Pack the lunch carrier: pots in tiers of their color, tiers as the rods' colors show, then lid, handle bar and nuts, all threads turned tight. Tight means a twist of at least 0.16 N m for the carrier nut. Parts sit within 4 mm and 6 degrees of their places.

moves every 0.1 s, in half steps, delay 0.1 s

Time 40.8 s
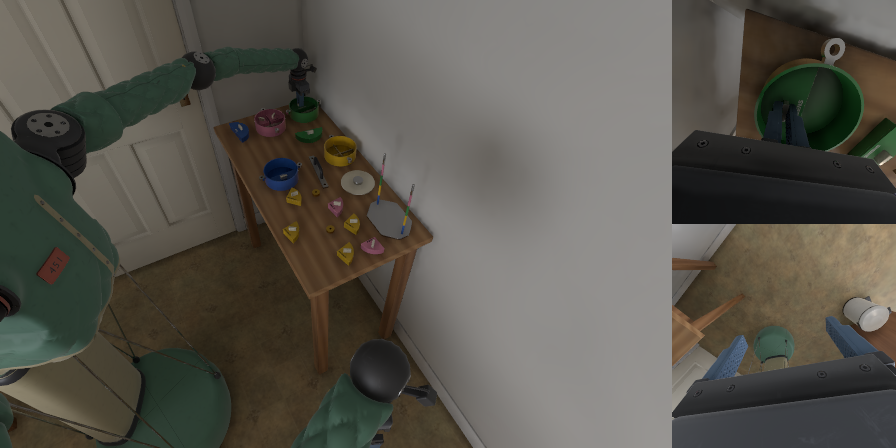C551 R515706300500600500505500400110e431668206 L465777645501600501551500414008e387681551

hold
hold
hold
L496492495
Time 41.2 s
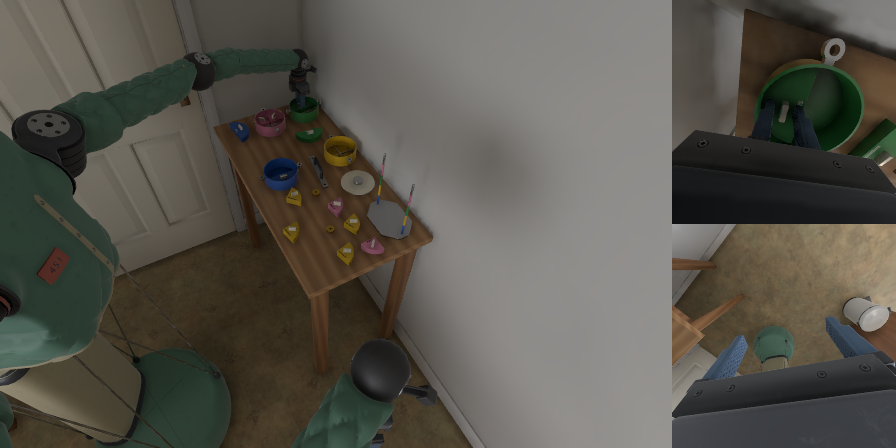C551 R515707300500600500505500400110e431668206 L465778645501600500551500414027e387681551

L496480495
L496466491
L499454478
L505452459500502500500e478466515
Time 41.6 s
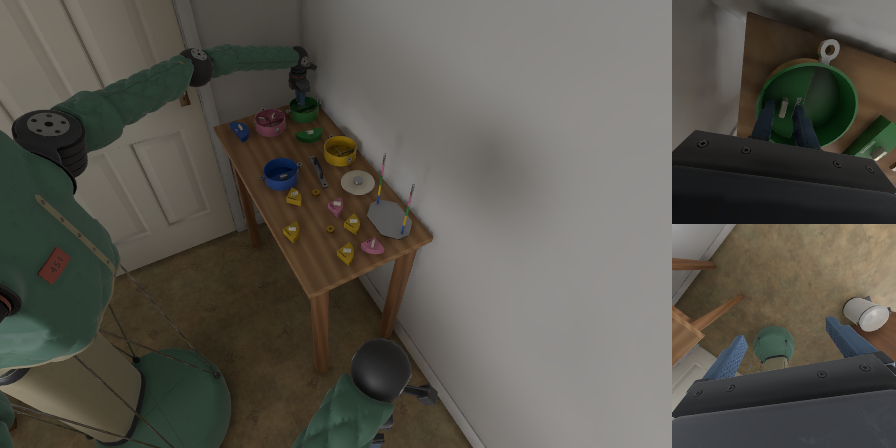C551 R515707300500600500505500400110e431668206 L465774644500600501551500414027e385679553

L513464429500508500500e469460517
L521482404500510500500
L526492390500510500500
L527496386500512500500
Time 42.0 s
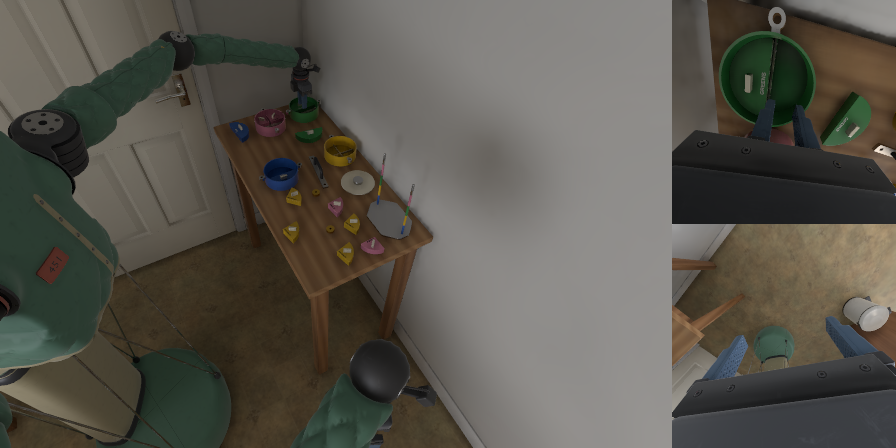C551 R515706300500600500505500400110e431668205 L469768627500600501546501411027e372668558

L526498388497512501500
L524500391497512501500
L523502405498510499500
L516504424500508500500e516500496
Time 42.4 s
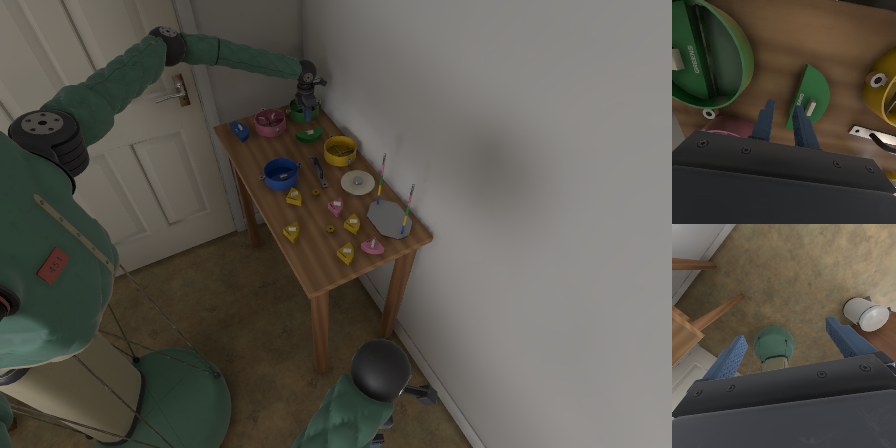C551 R515707300500600500505500400110e431668206 L475769604500600501538501407027e364666560

L507506451e524502495
L505508471e525506493
hold
hold
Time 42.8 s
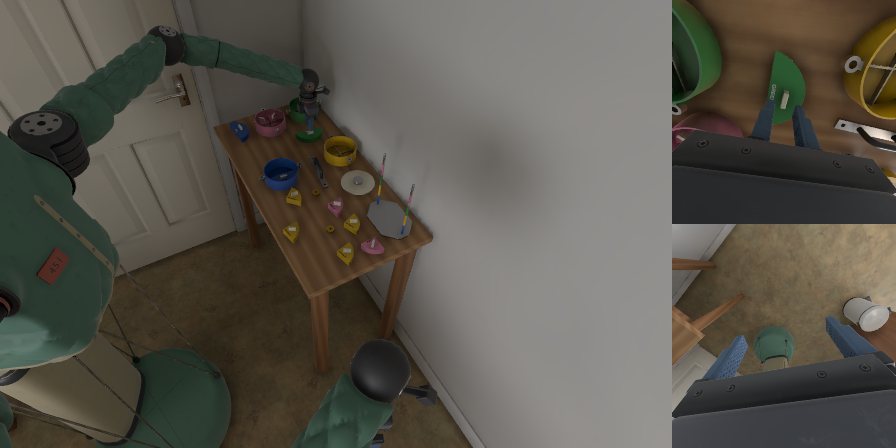C551 R515706300500600500505500400110e431668206 L477771595500600501536501407027e364665561

L497496498
hold
L499496497
L499502497
L498510499498500499500
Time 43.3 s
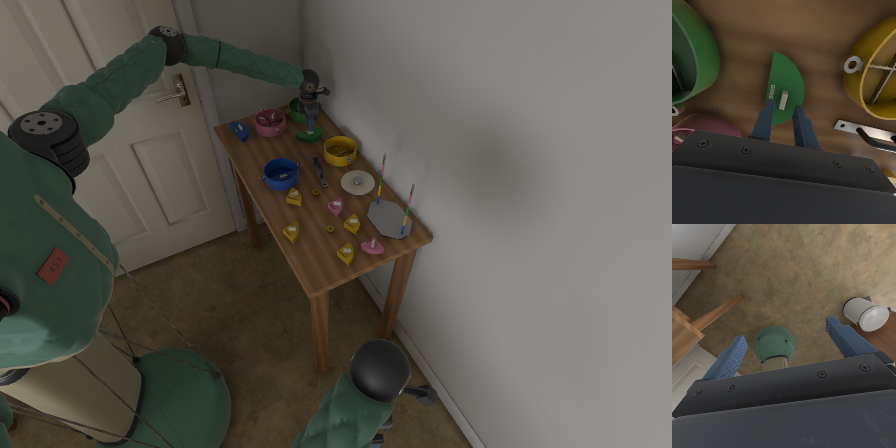C551 R515706300500600500505500400110e431668206 L477771595500600501536501407027e364665560

L499520502
L500526500500502500500
L501522498500502500500
L499512497
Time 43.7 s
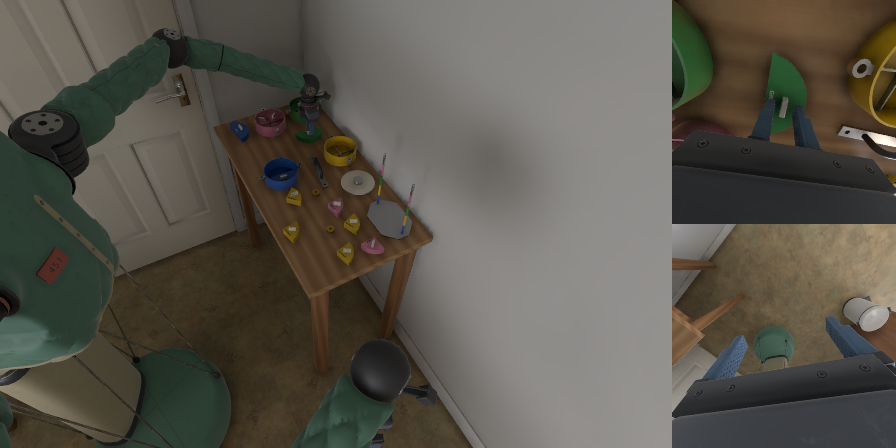C551 R515707300500600500505500400110e431668206 L477777595500600500535500406027e367667560

hold
hold
hold
L497496498500500500474
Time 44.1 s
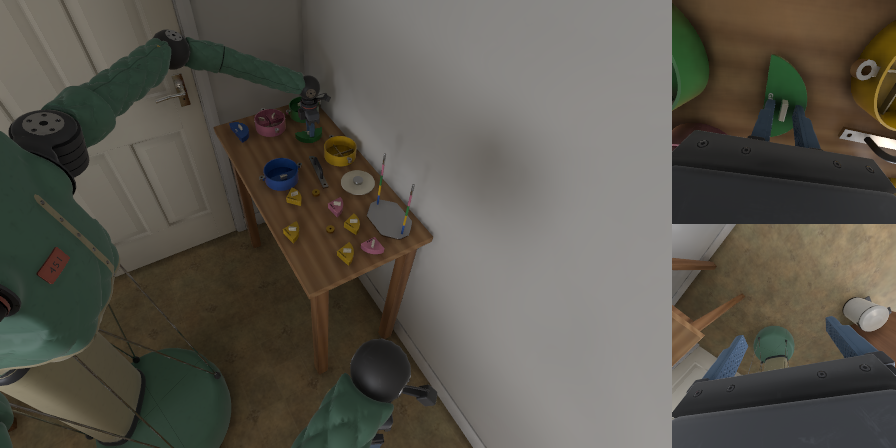C551 R515706300500600500505500400110e431668206 L477778595500600500535500406027e367668560

hold
L498496499
hold
hold
hold
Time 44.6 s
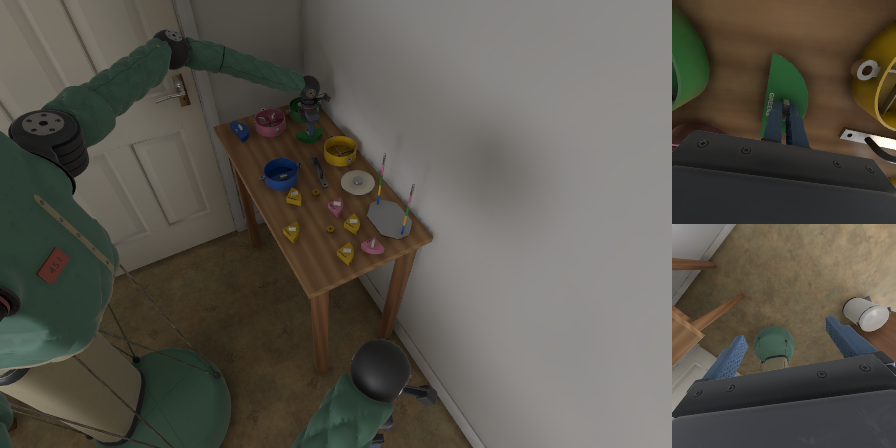C551 R515707300500600500505500400110e431668206 L477779595500600500535500406008e367668560

L497482498
L498466499
L497444510500498500500
L495430525500494500500
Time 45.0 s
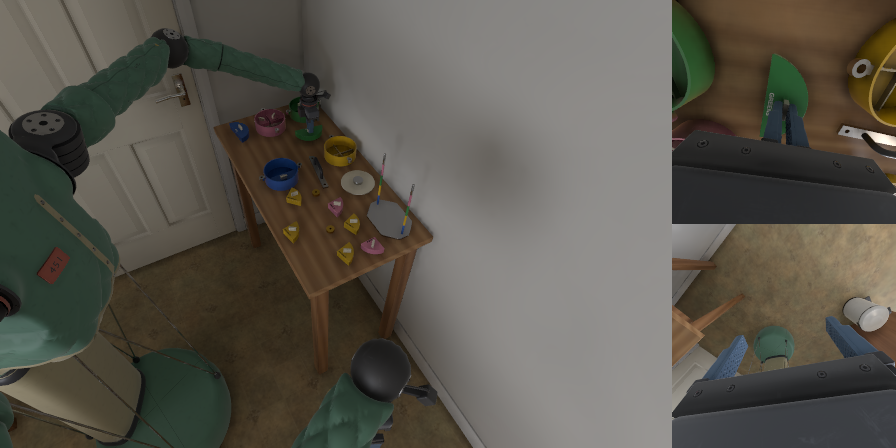C551 R515707300500600500505500400110e431668206 L477774596500600500535500406008e366667560

L489436556500490500500
L485454586500488500500e530500492
L483476601500486500500e551506488
L483490601502486501500
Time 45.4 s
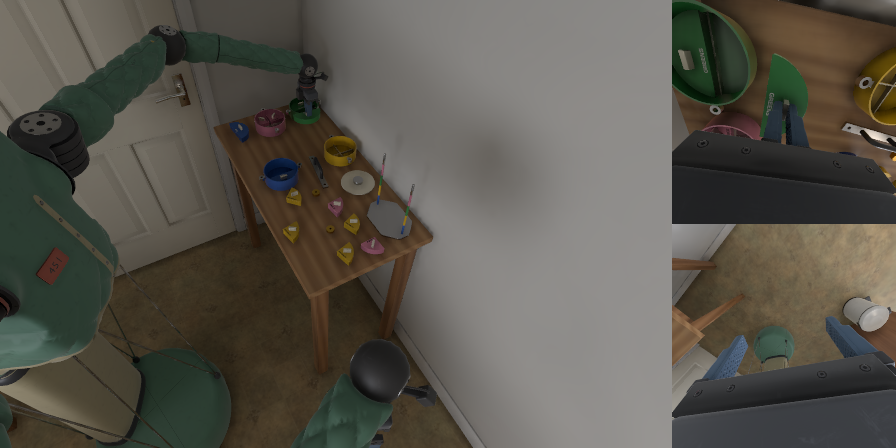C551 R515706300500600500505500400110e431668206 L475763610500600499542499409008e365665560

L484496592503488499500
L486498575503490499500
L491498548
L491498523
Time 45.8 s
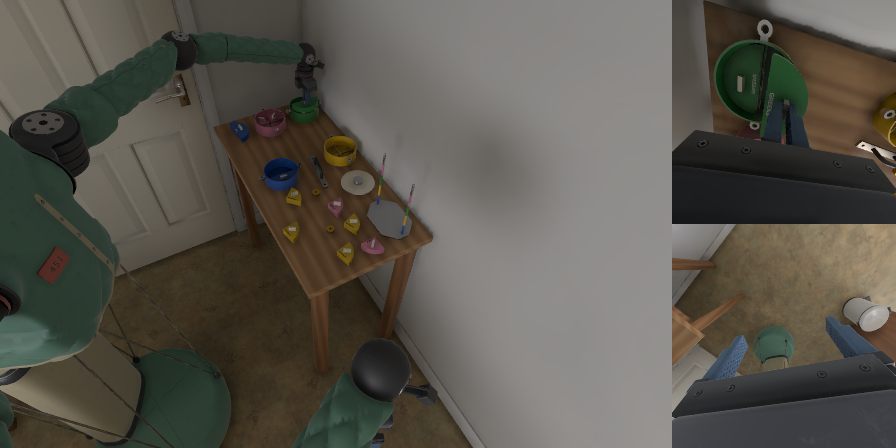C551 R515707300500600500505500400110e431668206 L473763630500600499550499413008e374668558

L493498508
L497496501500498500500
hold
hold
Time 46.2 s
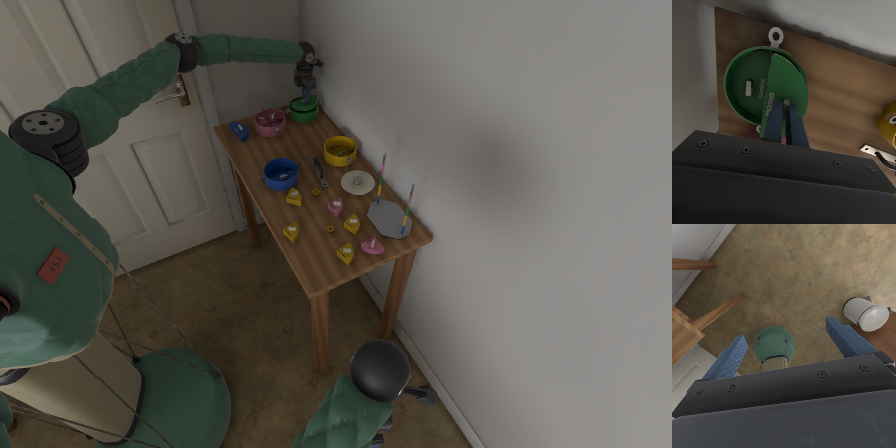C551 R515706300500600500505500400110e431668205 L472764632500600500551500414008e376669557

L498502496
L496508495
L498514496501502498500
L498520496
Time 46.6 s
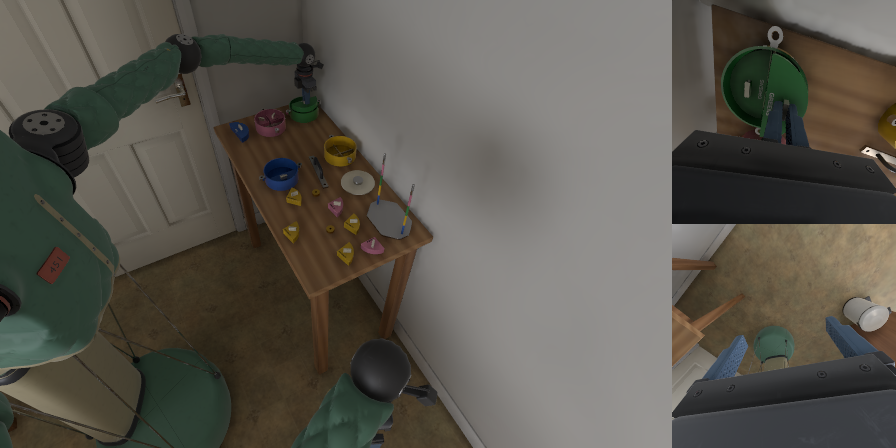C551 R515707300500600500505500400110e431668206 L472766632500600500550500414008e377670557

L498526496
L498528496
L498528496
L498526496e543524481
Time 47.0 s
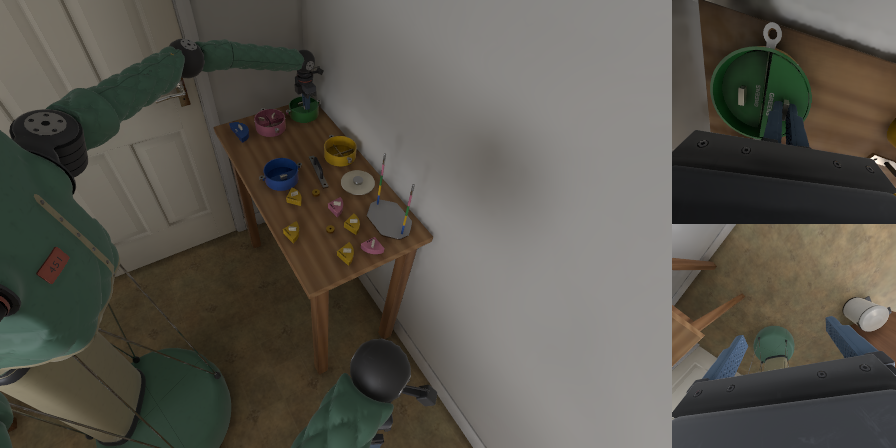C551 R515706300500600500505500400110e431668206 L472773632501600500550499413008e379673556

L497518498
L498508496
hold
hold
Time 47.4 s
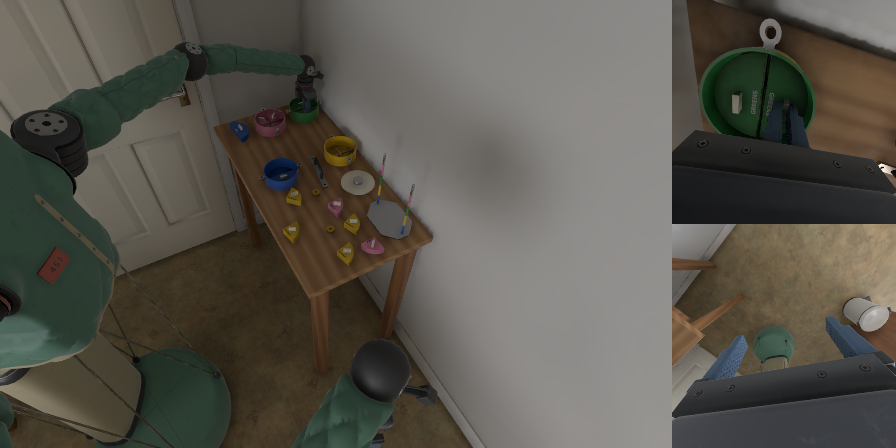C551 R515707300500600500505500400110e431668206 L472778632500600500550500413008e381675555

hold
hold
L497498498500500500519
hold
hold
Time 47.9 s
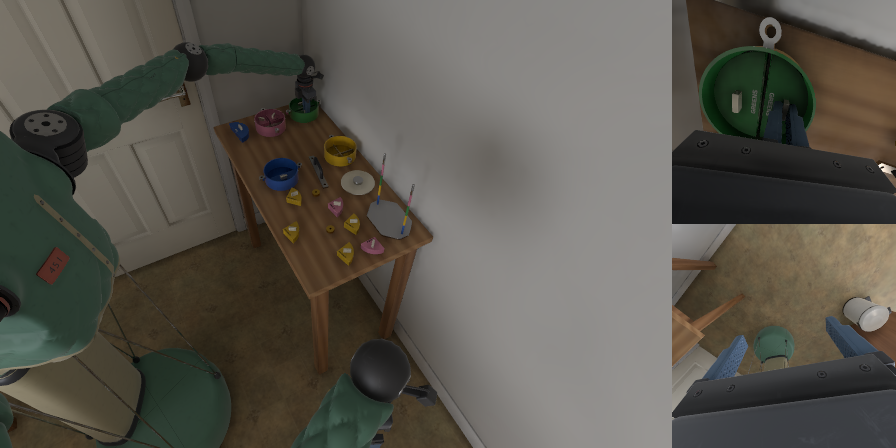C551 R515707300500600500505500400110e431668206 L472778632500600500550500413008e381675554

hold
L498494496
L498482496
L497468494
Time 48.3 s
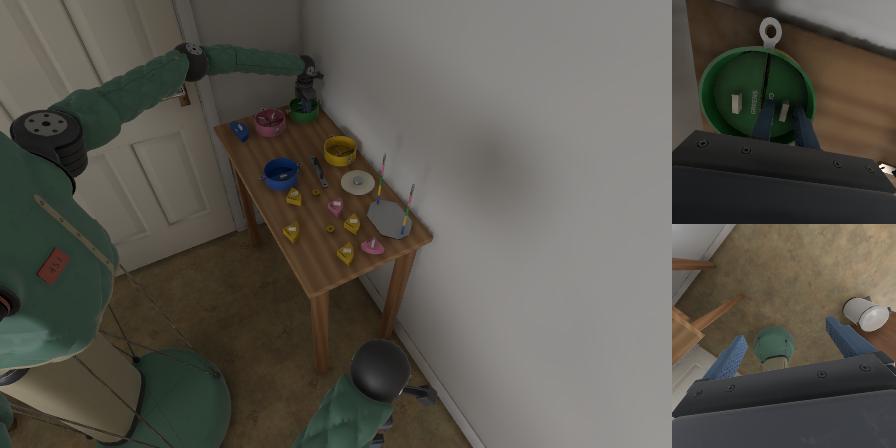C551 R515707300500600500505500400110e431668206 L472778632500600500550500413027e382675554

L495456481
L495452460
L493464431502500501500
L493482404
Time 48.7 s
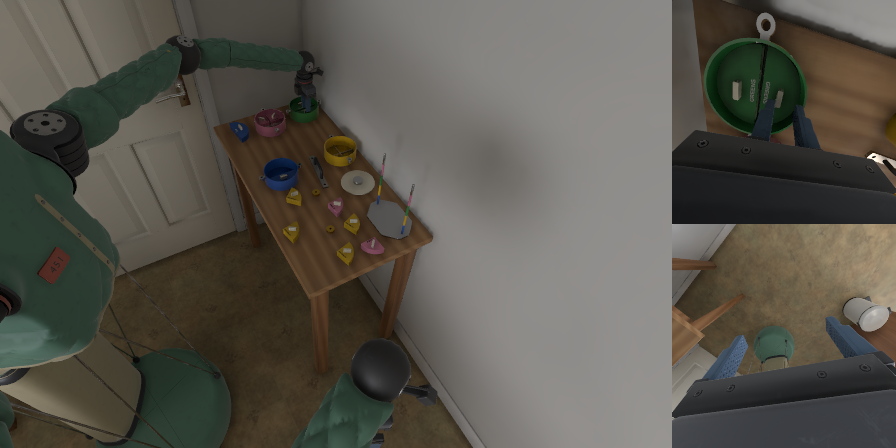C551 R515707300500600500505500400110e431668205 L472771628500600500550500413027e374670558

L492494389
L494496383498502499500e465484508
L495498381
L493496380
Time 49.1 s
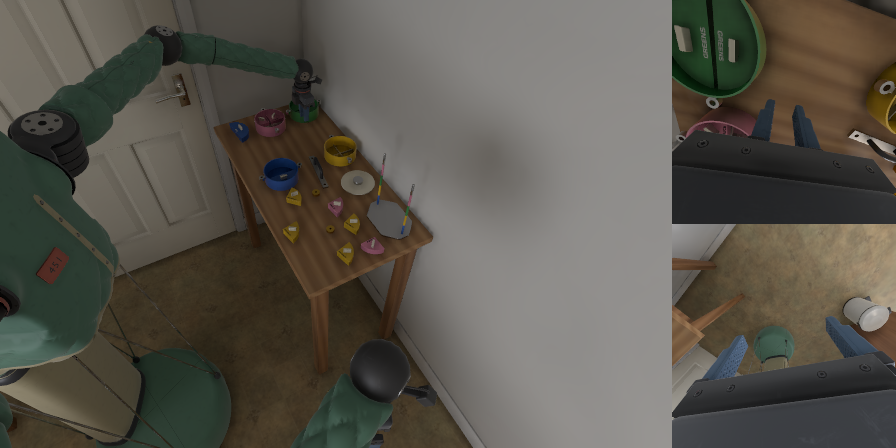C551 R515706300500600500505500400110e431668206 L471769605500600501549501413027e360665561

L490498381499502502500
L491498384
L493498385498502499500
L493498385498502499500
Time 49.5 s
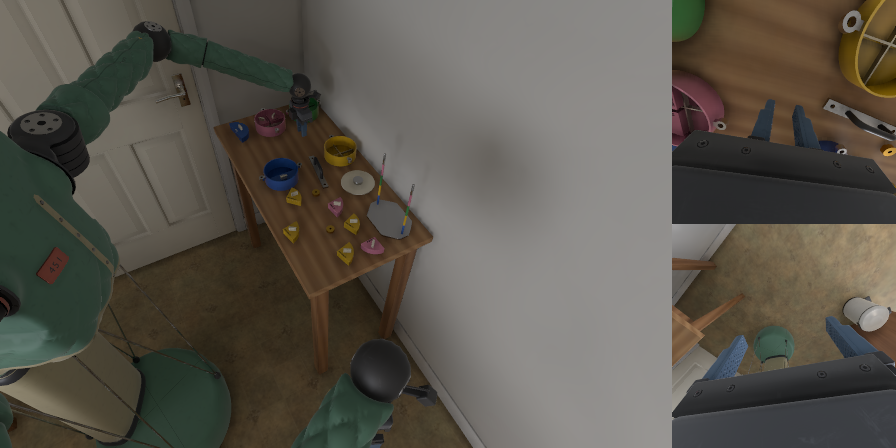C551 R515707300500600500505500400110e431668206 L469769580500600501548501412027e353663563

L492498382
L492496382499502502500e519496499
L493496385
L494496386498502499500
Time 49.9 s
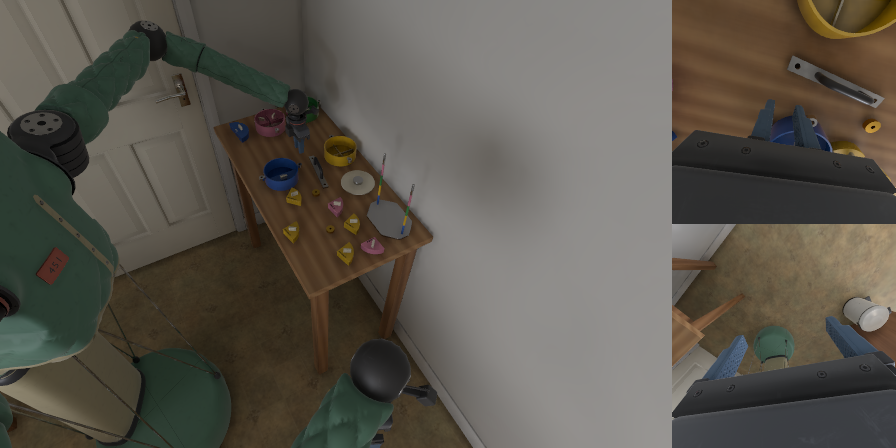C551 R515706300500600500505500400110e431668206 L467769554500600501547501412027e351662563

L490500381
L493496385500502500500
L492496387
L491498391
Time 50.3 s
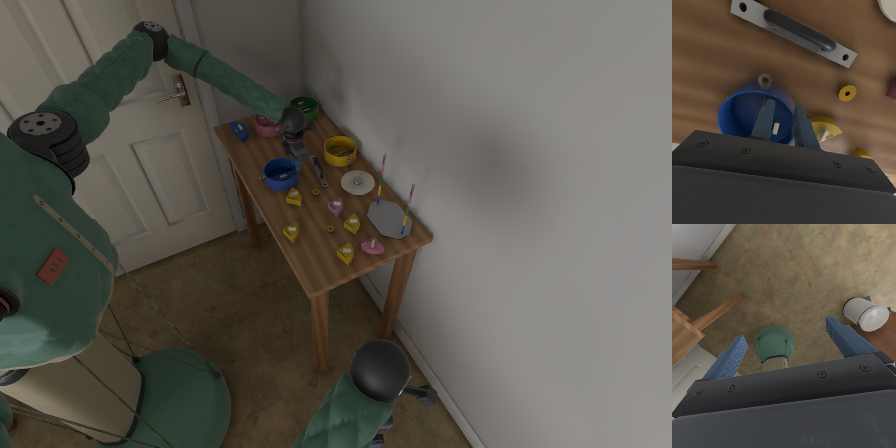C551 R515706300500600500505500400110e431668206 L466769529501600501546501411027e354663562

L492502405497502501500
L495504425e546504492
L497508450
L497508473
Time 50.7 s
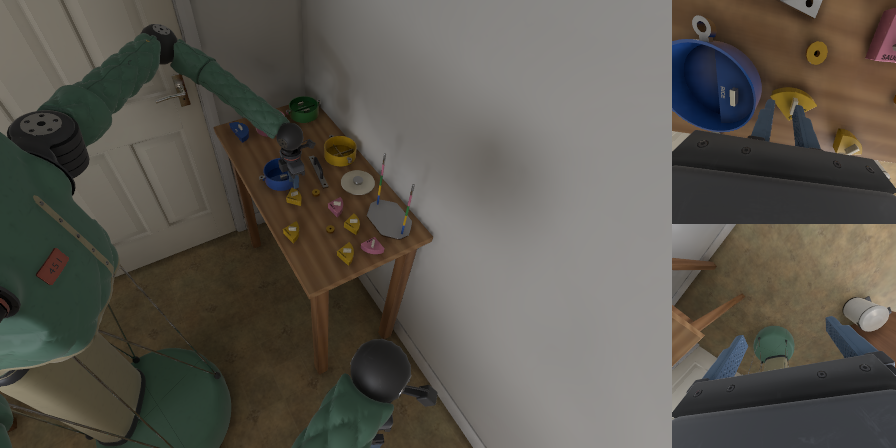C551 R515707300500600500505500400110e432668206 L465770509500600500545500411027e360664561

L497504489500500500500
L498498496
hold
hold
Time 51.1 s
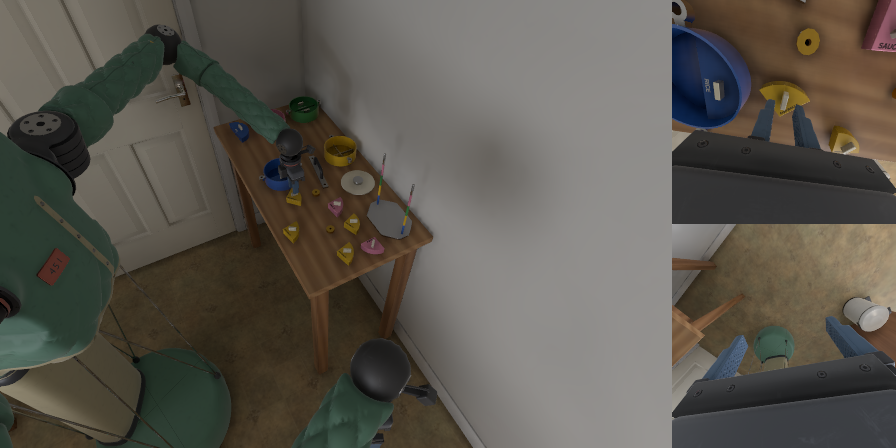C551 R515706300500600500505500400110e432668206 L465771506500600500545500411027e362665561

L499504497
L501512498
L501520498
L498526499
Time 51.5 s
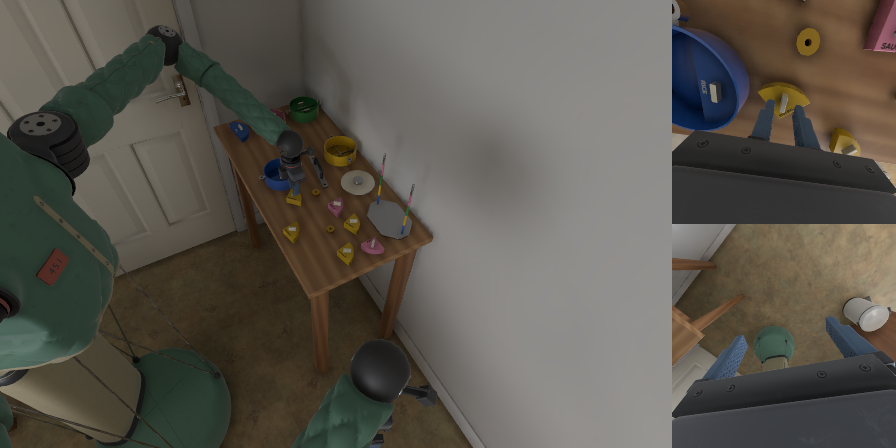C551 R515707300500600500505500400110e431668206 L465774506500600500545500411027e363665561

L498520499
L498512499
L497504498
hold
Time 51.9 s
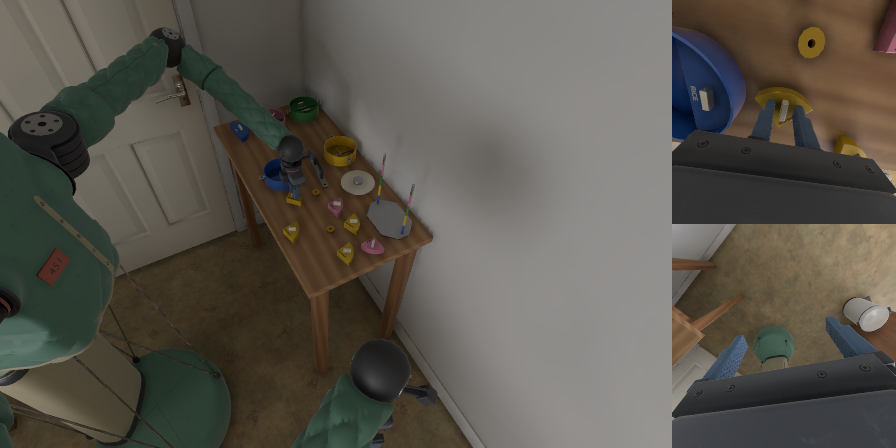C551 R515707300500600500505500400110e431668206 L465778506500600500545500411027e365667560

hold
L499496497500500500474
hold
hold
hold
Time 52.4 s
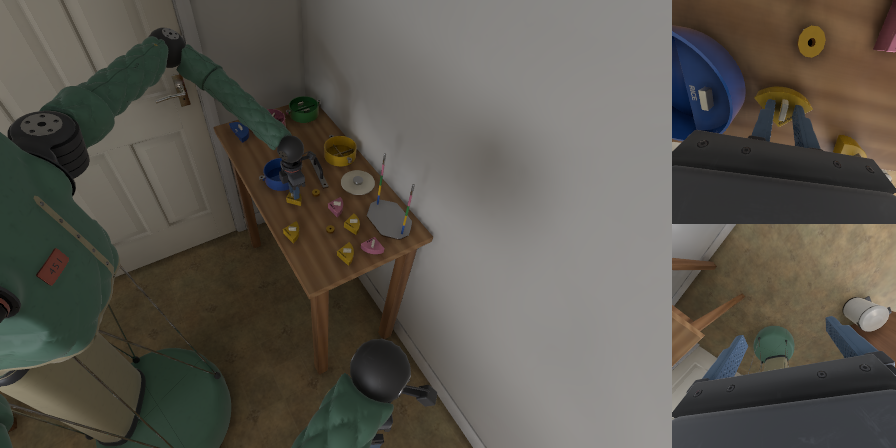C551 R515706300500600500505500400110e431668206 L465778506500600500545500411017e365667560

hold
hold
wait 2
L498482499
L500466500
